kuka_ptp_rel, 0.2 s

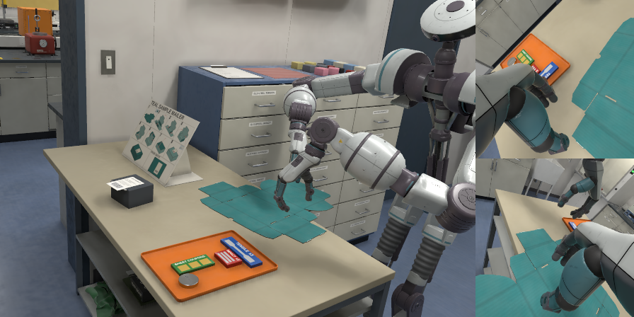R joints 39 71 -44 132 64 -49 6, 490 -213 137, 4 6 -100, 67 74 7, 67, tips 22 14 153, 30 102 155, 6 102 154. L joints 64 26 -55 103 43 -96 47, 665 7 153, -26 4 -96, -95 17 26, 67, tips 22 -14 153, 30 -102 155, 6 -101 154. Torso joints 547. Base. Camera 1571 1039 759, -51 -79 -33, -85 51 9

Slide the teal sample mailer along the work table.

R: PTP_REL {A1 -2.26, A2 3.95, A3 -1.54, A4 -1.48, A5 10.62, A6 6.26, A7 -17.01}
R: GRIP(49.0)
R: SET_thumb({thumb_x 0.0, thumb_y 5.7, thumb_z 0.0})
R: SET_index({index_x 0.0, index_y -7.0, index_z 0.0})
R: SET_middle({middle_x 0.0, middle_y -7.0, middle_z 0.0})
L: PTP_REL {A1 2.08, A2 -5.95, A3 -1.21, A4 -9.19, A5 0.37, A6 -0.46, A7 -0.63}
L: GRIP(50.2)
L: SET_thumb({thumb_x 0.0, thumb_y -5.8, thumb_z 0.0})
L: SET_index({index_x 0.0, index_y 3.7, index_z 0.0})
L: SET_middle({middle_x 0.0, middle_y 3.5, middle_z 0.0})
